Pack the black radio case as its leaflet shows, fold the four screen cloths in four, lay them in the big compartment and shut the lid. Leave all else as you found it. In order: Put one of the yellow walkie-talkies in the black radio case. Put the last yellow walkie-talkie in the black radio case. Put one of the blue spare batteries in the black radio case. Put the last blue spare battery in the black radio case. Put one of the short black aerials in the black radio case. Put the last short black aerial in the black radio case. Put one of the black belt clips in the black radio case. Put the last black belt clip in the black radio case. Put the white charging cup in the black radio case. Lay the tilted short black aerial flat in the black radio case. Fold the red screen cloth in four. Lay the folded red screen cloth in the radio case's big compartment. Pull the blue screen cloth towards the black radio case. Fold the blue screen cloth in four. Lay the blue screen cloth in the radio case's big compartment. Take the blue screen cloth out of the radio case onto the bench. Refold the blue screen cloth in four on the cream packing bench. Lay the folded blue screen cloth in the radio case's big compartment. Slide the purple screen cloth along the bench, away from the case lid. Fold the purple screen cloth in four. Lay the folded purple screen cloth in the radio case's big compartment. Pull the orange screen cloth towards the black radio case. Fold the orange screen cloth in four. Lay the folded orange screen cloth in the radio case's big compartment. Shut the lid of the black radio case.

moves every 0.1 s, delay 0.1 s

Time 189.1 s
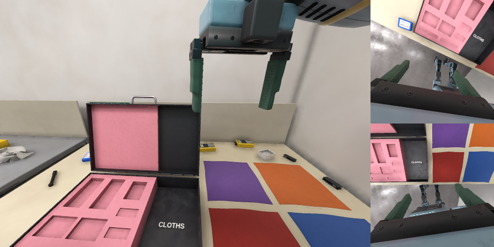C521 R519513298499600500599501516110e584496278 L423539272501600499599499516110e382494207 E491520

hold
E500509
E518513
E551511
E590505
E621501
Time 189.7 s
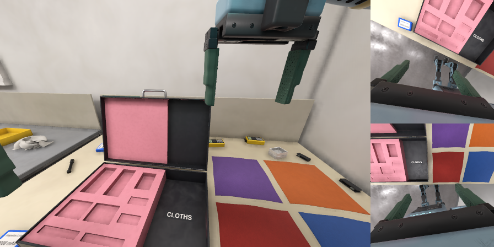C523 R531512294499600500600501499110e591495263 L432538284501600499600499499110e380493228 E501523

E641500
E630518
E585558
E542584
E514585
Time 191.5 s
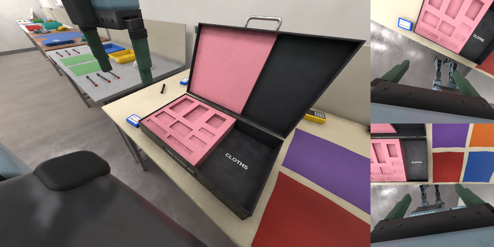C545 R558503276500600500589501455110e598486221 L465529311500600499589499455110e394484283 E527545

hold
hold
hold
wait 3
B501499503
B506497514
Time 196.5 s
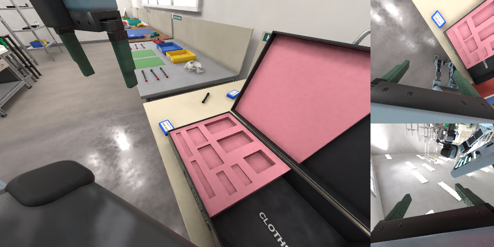C545 R593473278423459550440516422110e634536182 L461529309500600499591499459110e391484278 E525544

R587505492480517543500
R586514488481517542500
R582523483481517542500
R576531479481517541500
R568537475482517539500
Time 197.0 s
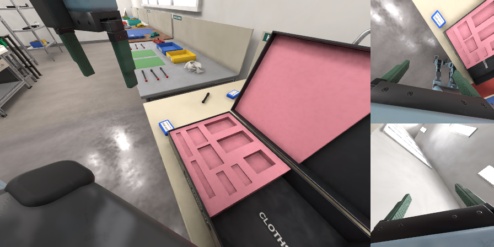C545 R640480272487447584439438451110e627540155 L461529309500600499591499459110e391484278 E525544

R559541471482517538500
R550544468483517536500
R539545465483516534500e474477466
R529545464484516532500e474476471
R521546462484516531500e473473475
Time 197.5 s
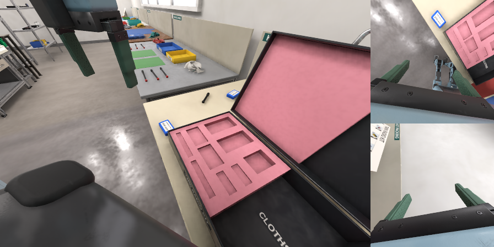C545 R667503255538485591487401489110e614531135 L461529309500600499591499459110e391484278 E525544

R513542462485516528500e474473480
R505538465486515525500e476473485
R499535467487514523500e477474488
R495530468488514521500e478475491
R492526471489513518500e480476494
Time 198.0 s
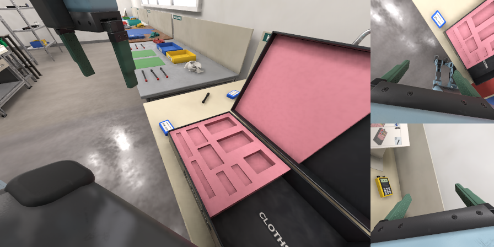C545 R671525235558532575537408511110e601516127 L461529309500600499591499459110e391484278 E525544

R490522474490511516500e482478497
R490518477491509514500e485481498
R490515481493508511500e487484499
R491512484494507509500e489486500
R492509488495505507500
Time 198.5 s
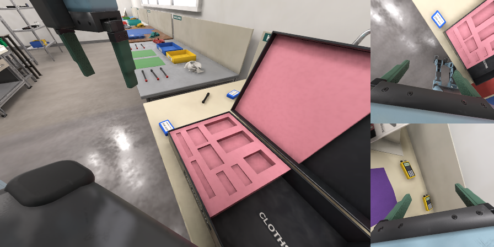C545 R666535222558558557562423516110e593507126 L461529309500600499591499459110e391484278 E525544

R495505492496504505500
R497502496
hold
hold
R501502500
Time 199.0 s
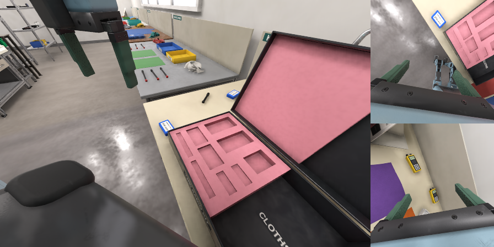C545 R663537219557564551567428516110e592505126 L461529309500600499591499459110e391484278 E525544

R503506504497500502500
R505512509495500505495
R507518515492500507500
R509523518490499509494
R510525520488499510500
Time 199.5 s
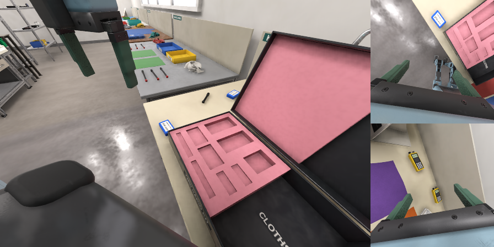C545 R666543224551573545573435523101e601503134 L461529309500600499591499459110e391484278 E525544

R510526520488499510496
R509526521488499510500
R510526521488500510497
R509525519488500510500
R508523518489499509496e525515535
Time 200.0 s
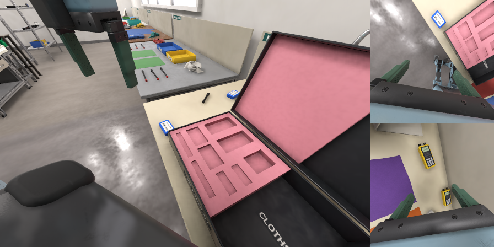C545 R671557235534590526583458537094e618507154 L461529309500600499591500459110e391484278 E525544

R508521517490499508500e521513535
R508521516491499508500e514502537
R507521518492499508497e507489542
R506523523493498507500e504487548
R505525529494497507496
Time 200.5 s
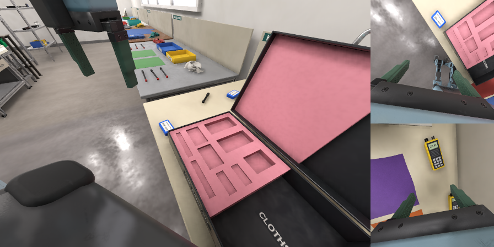C545 R675568244519598510587479544087e625507177 L461529309500600499591500459110e391484278 E525544

R505528532495497508500
R506529533496497508500
R506528531496497507500
R504525528497497506497
R503520523498497505500
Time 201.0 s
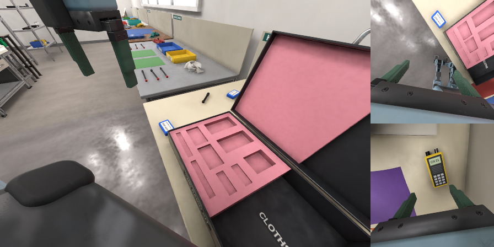C545 R678582261505600502586495550080e627514205 L461529309500600499591500459110e391484278 E525544

R503514516498498504500
R502507509
hold
hold
R500500499
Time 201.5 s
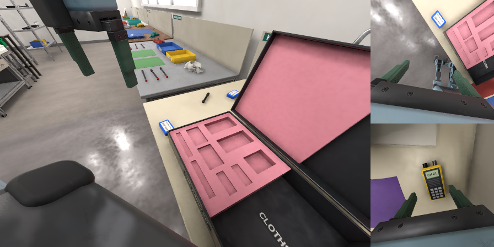C545 R679587267500600500585500553080e627519213 L461529309500600499591499459110e391484278 E525544

R500501500500500500497
R501504501
R502509502
R502516503500499500495
R502520504
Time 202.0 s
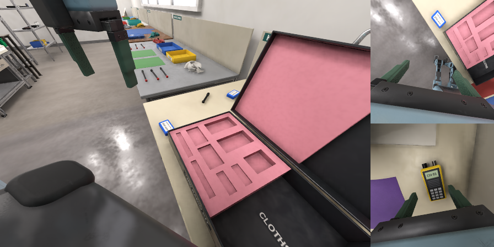C545 R680590268500600500585500553072e627522214 L461529309500600499591499459110e391484278 E525544

R502522503501499500500
R502522502
R501518501
R500512501
R500506501
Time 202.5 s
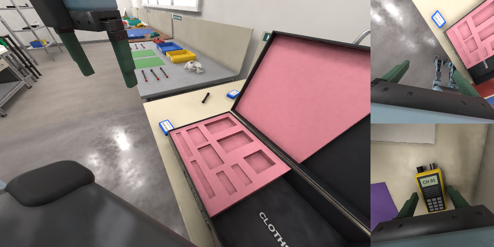C545 R681600269500600501584500554072e628527217 L461529309500600499591499459110e391484278 E525544

hold
R500500500
hold
R500500500500500500460
R500500500500500500460
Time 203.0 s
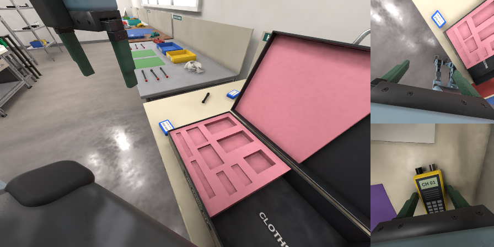C545 R681601269500600501584500554064e628528217 L461529309500600499591499459110e391484278 E525544

R500500500500500500460
R500500500500500500490
R500500500500500500490
R500500500500500500490
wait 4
R499490499
R498480498
R496472494500501500500
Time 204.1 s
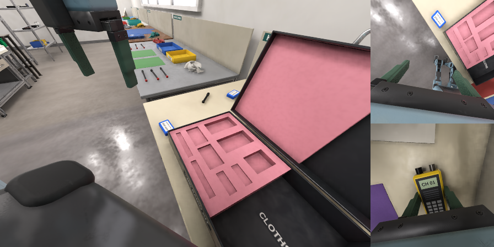C545 R680599269500600501584500554055e628525215 L461529309500600499591500459110e391484278 E525544

R493469488499503500500e498474484
R487472479500507500500e499469470
R481478472500510500500e500472457
R477483466500512500500e500478451
R477484464500512500500
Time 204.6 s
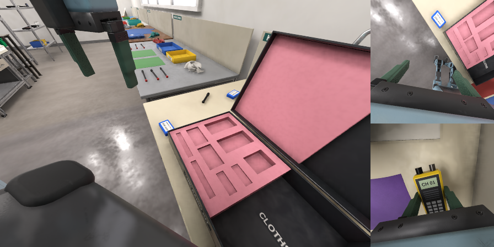C545 R674586259500600501590499544055e628511197 L461529309500600499591499459110e391484278 E525544

R476485463499512500500
R476485464499513500500
R476485464500513500500e492493455
R476485463500513500500e489493456
R475486465499513500500e487493460
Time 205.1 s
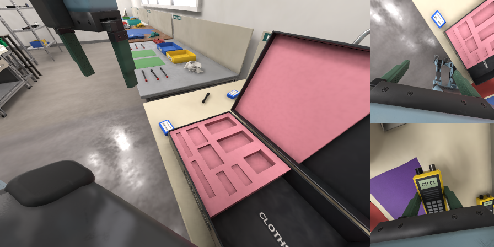C545 R660578239501600501598499521055e624506170 L461529309500600499591499459110e391484278 E525544

R472487469499513501500e484490466
R466491477499514501500
R461493484499515500500
R458495488499516500500
R456496491500516500500
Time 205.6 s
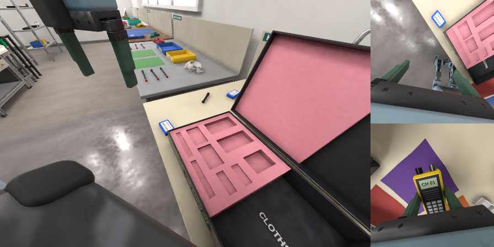C545 R642574227501600500600499496055e614499156 L461529309500600499591499459110e391484278 E525544

R456496492500516500500e479479490
R456496492500515500500e478478492
R455497493500515501500e479480494
R456497495500516501500e485489493
R459497503501515500500e495497498
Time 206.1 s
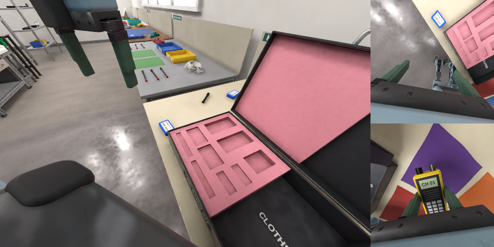C545 R618573223500600499594500466055e604490152 L461529309500600499591499459110e391484278 E525544

R462498512501514500500e506502507
R464500521500513501500e512500521
R465500528500513501500e511493533
R465500532500513501500e511492539
R466499532501513500500e510493542
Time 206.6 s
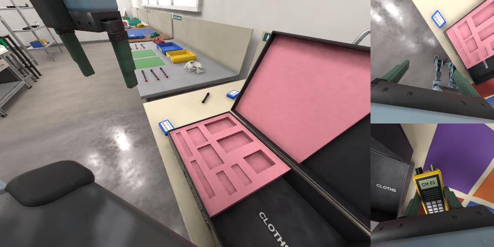C545 R598572232500600499582499443055e608487165 L461529309500600499591500459110e391484278 E525544

R467500532501513500500e511497543
R467500532501512501500e510499544
R469500530501511502500e506501542
R472499527501510501500e503500538
R477499521501508501500e503503531
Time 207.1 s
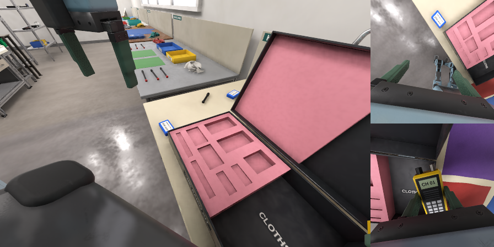C545 R581572247500600499567499426055e611485187 L461529309500600499591500459110e391484278 E525544

R484499515501506501500e503504522
R492500508e502504512
Re501502504
hold
R500499501500500500500
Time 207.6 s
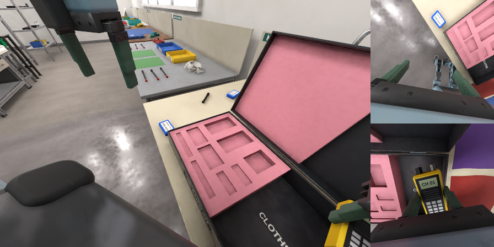C545 R575572253500600500562500421055e612486193 L461529309500600499591500459110e391484278 E525544

hold
B501502499
B503506498
B506510496
B509513495
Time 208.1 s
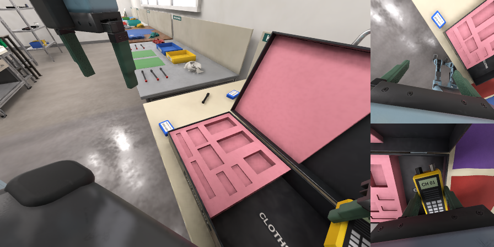C545 R575572253500600500561500421055e611486194 L461529309500600499591500459110e391484279 E525544

B511517493
B514521492
B516524491
B517527490
B519529488
